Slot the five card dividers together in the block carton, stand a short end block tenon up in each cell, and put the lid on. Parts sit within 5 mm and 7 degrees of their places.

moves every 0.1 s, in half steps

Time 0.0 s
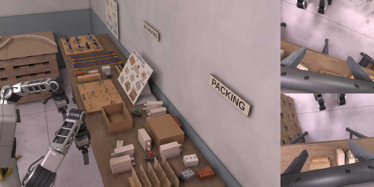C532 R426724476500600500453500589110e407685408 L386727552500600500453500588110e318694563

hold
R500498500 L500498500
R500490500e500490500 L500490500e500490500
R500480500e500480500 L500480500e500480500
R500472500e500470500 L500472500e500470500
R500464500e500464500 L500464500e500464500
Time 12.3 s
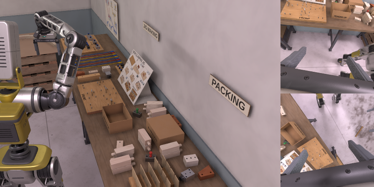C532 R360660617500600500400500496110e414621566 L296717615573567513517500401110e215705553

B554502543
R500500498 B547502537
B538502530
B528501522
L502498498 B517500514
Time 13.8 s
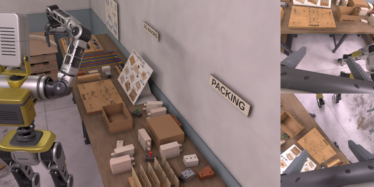C532 R371660644500600500400500510110e416621592 L307717651574567502503500400110e217706598

R502500498 L502500500 B517499426
B517499423
B518499420
B518499419
B519498419
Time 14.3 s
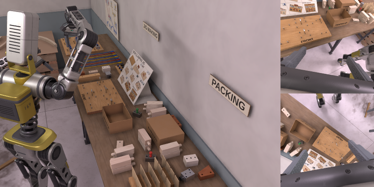C532 R399660638500600500408500539110e427621575 L340717663572567480474500404110e238706639

B518498420
B518499422
R500500500 B517499426
B516499431
B514499437
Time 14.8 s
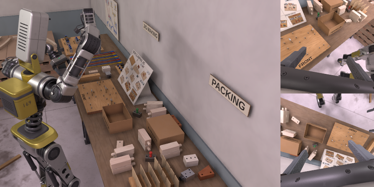C532 R424660625500600500422500563110e433621557 L374717666563567461448500415110e270706672

B512499444
B511499451
R498500500 B509500459
B507500468
R498500502 L498500502 B505500478
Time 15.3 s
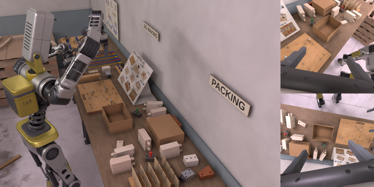C532 R435660615500600500433500574110e434621545 L393717663556567452435500424110e293706687

B503500487
L498500502
B501500499
L498498500 B501500498
B501500496
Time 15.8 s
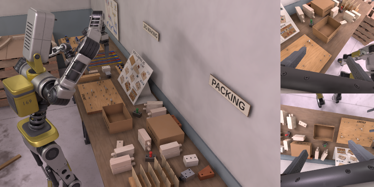C532 R437660614500600500435500576110e434621544 L395717663556567451434500425110e297705689

B501500494
B502500493
B502500491
R500500502 B502500490
B502500489
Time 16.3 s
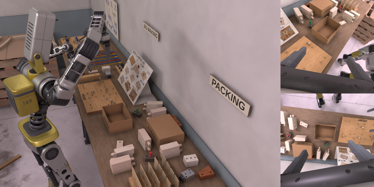C532 R439660612500600500437500578110e434621542 L399717662554567449431500427110e301705690

B503500488
B503500486
B503500485
B504500485
B504500485
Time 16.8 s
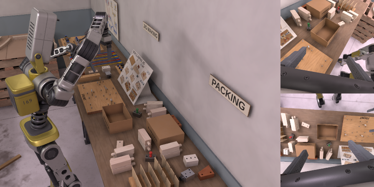C532 R442660608500600500441500581110e433621539 L405717660551567446428500431110e308705694

B504500484
B504500483
B504500482
B504500482
B504500482
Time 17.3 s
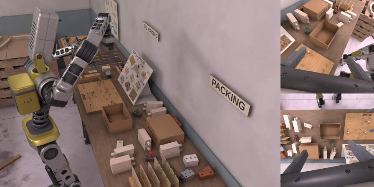C532 R446660603500600500447500585110e433621535 L412717658547567443423500436110e318705697

B504500482
B504500483
B504500483
B504500483
B503500484
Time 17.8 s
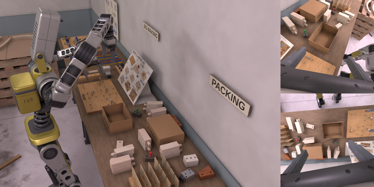C532 R449660598500600500452500588110e432621530 L419717655544567440419500441110e328705700

B503500485
B503500486
B503500486
B503500487
B503500489
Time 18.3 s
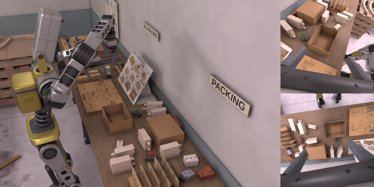C532 R452660593500600500457500590110e431621527 L425717652540567438416500445110e336705702

B503500490
R500500500 B502500491
B501500492
B501500494
B501500496
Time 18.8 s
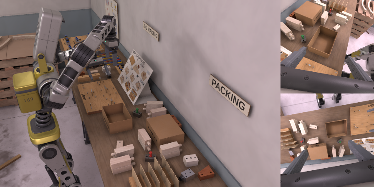C532 R453660591500600500460500591110e430621525 L428717650539567437415500448110e341705703

B501500497
hold
hold
hold
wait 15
B500500498
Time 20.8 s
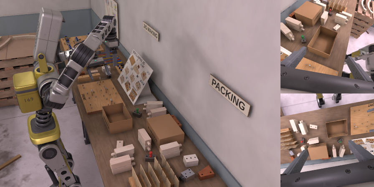C532 R453660591500600500460500592110e430621524 L428717650538567436414500448110e342705703

B500500487
B500500471
B500500463
L502500498 B500500469
B500500485
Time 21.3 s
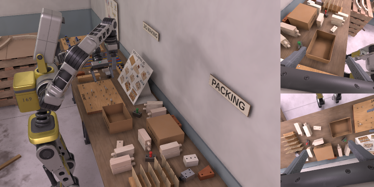C532 R454660580500600500469500595110e425621518 L435717642532567433410500457110e354706704

L498500502
hold
hold
hold
R507510490500514500460 L506516496500502500460
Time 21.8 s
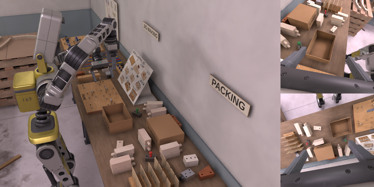C532 R454660581500600500470500595110e425621517 L435717642532567433410500457109e354705704

R515522481498532500460 L512534495500502500460
R526538467498554498460e507510474 L519556491500504500467
R534550456496572498460e514518465 L525574487500506500500
R541560448496584496465e520526461 L531590484500508500500
R543564444496590496500e524532457 L533596482500508500500
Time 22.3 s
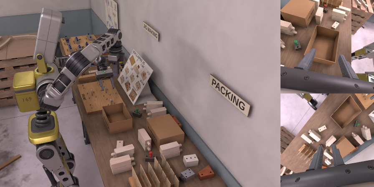C532 R463673570501600497530503595024e427625510 L441736639528567431408500462063e358713700

R543564442496592496500e526538455 L531592484500506500500
R543564442496594494500e526542457 L527580485502506500500
R543564444496594492500e522540461 L519560491502504500500
R543564444496592492500e518540463 L512538495
R543564444499592490500e520546463 L506518496
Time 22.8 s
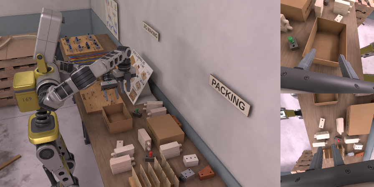C532 R474690554503600492592501538024e434636499 L447753636525567430406500466063e364722694

R543564444499594490500e518546467 L502506498500500500500
R543564442499594490500e516546469
R543564442499592488500e518552469
R543564444499592488500e516552471
R543564444499592486500e513548477
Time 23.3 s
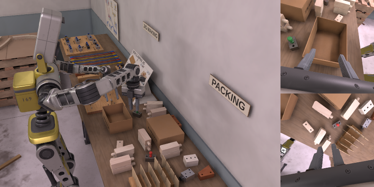C532 R486708539504599488588491454024e438649490 L447753636525567430406500466063e364722694

R545564444499592486500e509544480
R543564444499592484500e509544482
R543564442499592484500e509544484
R543564444501592482500e509546486
R543564444501592482500e506536492
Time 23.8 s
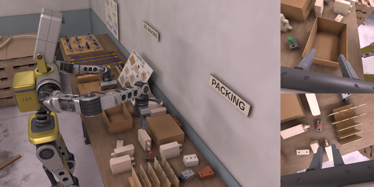C532 R498725524506598483521482404024e441662486 L447753636525567430406500466063e364722694

R543564444501592482500
R543564444501592480500
R543564442501590478500e512540501
R543564442501590478500
R543564444503590478500
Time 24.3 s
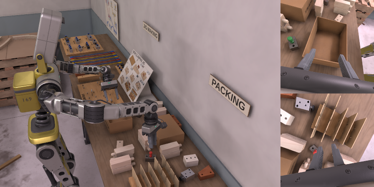C532 R510743508508597478438488422024e444671486 L447753636525567430406500466063e364722694

R541558450503584478500
R536552456501574480500
R528538465501556484500
R517526477503536490500
R509512488502518494500
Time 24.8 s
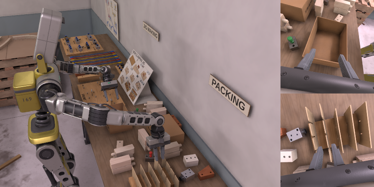C532 R517754498509597476406500465024e447678490 L447753636525567430406500466063e364722694

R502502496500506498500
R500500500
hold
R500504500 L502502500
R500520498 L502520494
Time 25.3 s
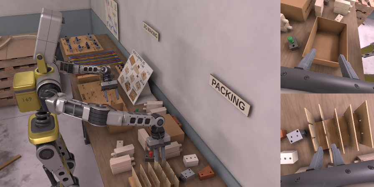C532 R518755498509597476406500466024e447679491 L447754636525567430406500466063e364722694

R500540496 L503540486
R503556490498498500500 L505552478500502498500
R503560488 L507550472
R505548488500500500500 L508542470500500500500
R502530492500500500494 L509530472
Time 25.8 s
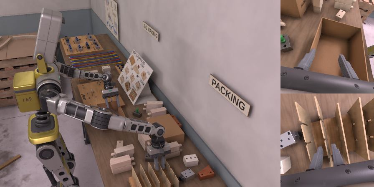C532 R518768495509597475406499466023e449686493 L449766629525567430406500466063e366728690

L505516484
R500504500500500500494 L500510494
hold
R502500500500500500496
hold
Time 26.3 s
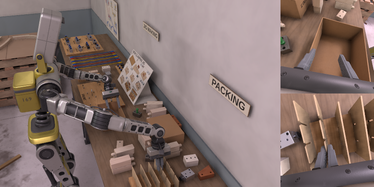C532 R518769495509596475406500465006e449687494 L450766628527567430406502466063e366729689

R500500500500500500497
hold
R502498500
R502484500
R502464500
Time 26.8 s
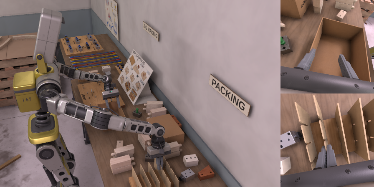C532 R518767495509596475406500465002e449686494 L450766628527567430406502466063e366729689

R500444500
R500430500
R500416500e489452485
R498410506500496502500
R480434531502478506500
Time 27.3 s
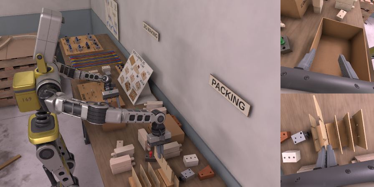C532 R517746497509597476407499463002e446675489 L450766628527567430406502466063e366729688

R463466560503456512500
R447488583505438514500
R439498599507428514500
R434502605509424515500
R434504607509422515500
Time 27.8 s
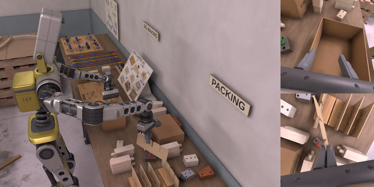C532 R502743521509599487447493415002e443672484 L450766628527567430406502466063e366729688

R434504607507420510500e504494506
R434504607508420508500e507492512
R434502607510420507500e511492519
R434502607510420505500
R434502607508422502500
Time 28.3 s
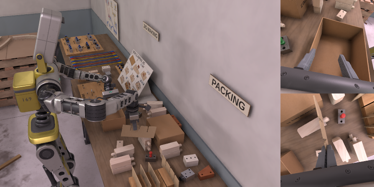C532 R484744550508600500520499402002e445670488 L450766628527567430406502466063e366729688

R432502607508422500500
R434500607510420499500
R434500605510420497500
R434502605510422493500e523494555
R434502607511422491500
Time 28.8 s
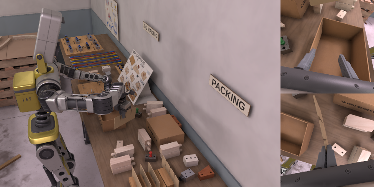C532 R465744578507599514581502442002e451670500 L450766628527567430406502466063e367729688

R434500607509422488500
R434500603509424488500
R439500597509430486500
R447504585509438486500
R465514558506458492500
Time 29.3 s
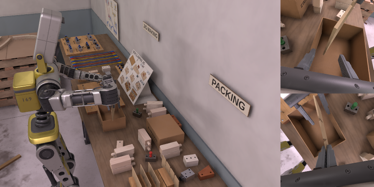C532 R449744604506597525600493503002e456671520 L450766628527567430406502466063e367729688

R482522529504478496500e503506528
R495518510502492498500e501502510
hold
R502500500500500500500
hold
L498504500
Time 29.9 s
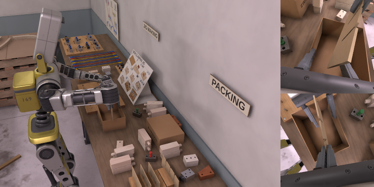C532 R448747606505596527599492509002e457672524 L450766628527567430406502466063e367729688

L496488504
R500498500 L491470510
R494486502 L477464523498504502500
R486476507500502500500 L460476532500506500500
R467482520500506500500 L458498530500506500500
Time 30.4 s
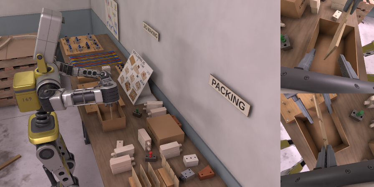C532 R446744607506596527599492508002e456671524 L443761633524567430405501469063e363725692

R450496529500508500500 L467516520500506500500
R457514526500506500500 L482530507
R475524515500504502500 L496534498
R490520505 L500522496
hold
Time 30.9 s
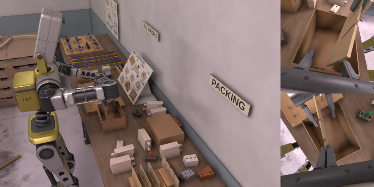C532 R438747612506596526600493504002e456672532 L440767634522567429404500471063e359726693

L500500500
hold
R502502500
R500514500500500498500 L500502498
R500528500498498498500 L498502496500500502500
R502540500498482498500
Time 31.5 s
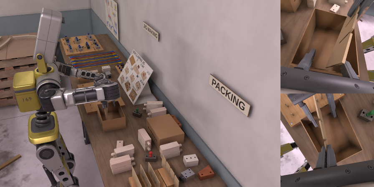C532 R438751612506596526599492506002e457673533 L440767633522567429404500471063e359726693

R506546498500466500500
R508554498502464500500
R506560498502472500500e502530502
R502558500500484500500 Le500502500
R500550500
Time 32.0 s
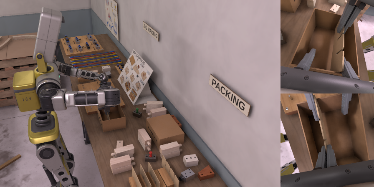C532 R439766612500596527595492529003e457682534 L440767633521567429404500471063e359725692

R500538500
R502522500500500500504
R498512500500500500500
R500506498500500500522
R500506498500500500500 L502500500
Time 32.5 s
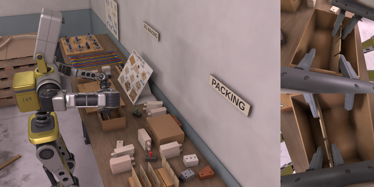C532 R439771612500596527595492529025e457686535 L440767633522567429404500471063e359726693

hold
hold
R498494500
R498478500
R500456498e502468494
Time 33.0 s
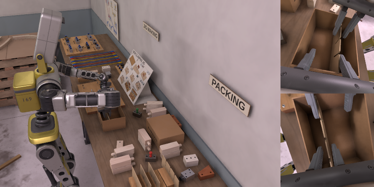C532 R439767612500596527595492529025e457685534 L440767633522567429404500471063e359726692

R505438490498500500500e501452484
R517434473494500500500
R543456442486500497500
R568482418482500495500
R583500400480500495500
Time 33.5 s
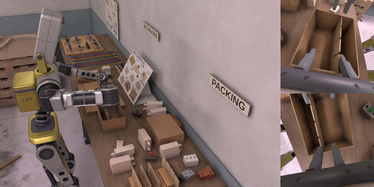C532 R450756598503598517595492530025e457674524 L440767633522567429404500471063e359726693

R588500397478500495500
R586500396476500495500e489480443
R586498398478500495500
R586498396478500495500
R588498397476498495500
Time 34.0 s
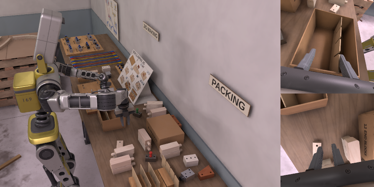C532 R474756569507600497595494532025e454671508 L440767633522567429404500471063e359726693

R588498397476498495500
R586496396478500495500e491496474
R586496396478500493500e493496480
R588496399478500493500e495514480
R586498398476500495500
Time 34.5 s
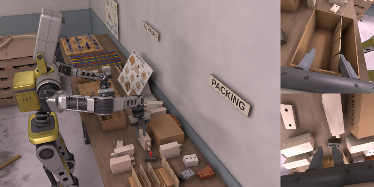C532 R497755542512597477594496533025e452672501 L440767633522567429404500471063e359726692

R586498396476500495500
R586496396478500495500
R586496398478500495500
R581496404478498495500e507528514
R573496416480498495500e511532521
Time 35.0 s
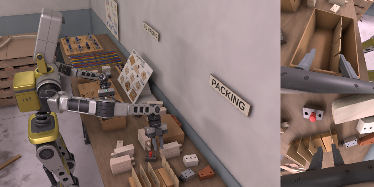C532 R519754514515590458594500534025e453677503 L440767633522567429404500471063e359726692

R555498437486500495500
R538498460490500495500
R519498481
R506500494
hold
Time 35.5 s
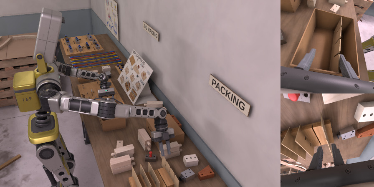C532 R526754506517587453594500534025e454681506 L440767633522567429404500471063e359726692

hold
hold
hold
R502500502
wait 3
R502512494
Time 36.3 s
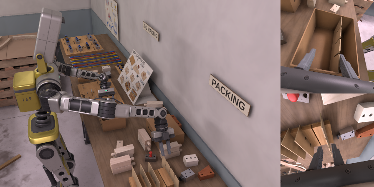C532 R526754506517587453594500534025e454681506 L440767633522567429404500471063e359726692

R505528486
R507544476
R508550470
R507546472
R507538478500498500500
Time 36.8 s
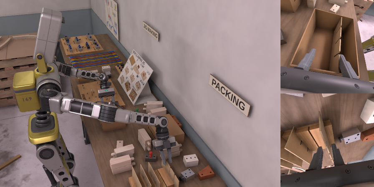C532 R528764500517587453594500534025e455689509 L440767633522567429404500471063e359726692

R505528486
R502518492500500500494
R502508496
R500502498500500500494
R500500500
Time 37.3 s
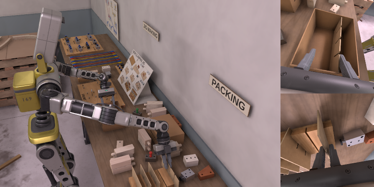C532 R529769498517587453594500534013e455693510 L440767633522567429404500471063e359726692

R500500500500500500496
R500500500
R500500500500500500497
hold
R500496500500500500497
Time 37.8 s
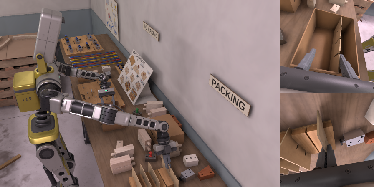C532 R529769498517587453594500534003e455693510 L440767633522567429404500471063e359726692

R500482500
R500462500
R500442500500500500504
R500428500
R500414500
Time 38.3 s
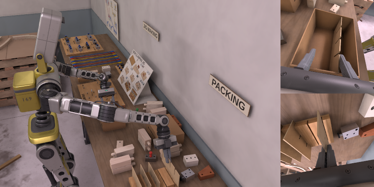C532 R529757498517587453594500535002e454685506 L440767633522567429404500471063e359726692

R496408508502506498500
R478432533510522495500
R459462564521542489500
R443484589527558485500
R434490603531568486500e494478492
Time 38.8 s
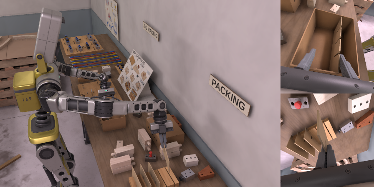C532 R521742511512591461599490507002e452675500 L440767633521567429404500471063e359726692

R430494608531574490500
R430492610528578492500
R430492612526578495500
R430492612526578497500
R430494610524580501500
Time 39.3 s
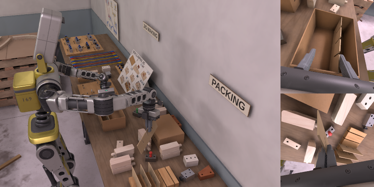C532 R502739540499598482578489438002e452672501 L440767633521567429404500471063e359726692

R430492610522580503500e505494516
R430492610518580507500e507490524
R430490612515580511500
R430490610515580515500
R430490608513580519500
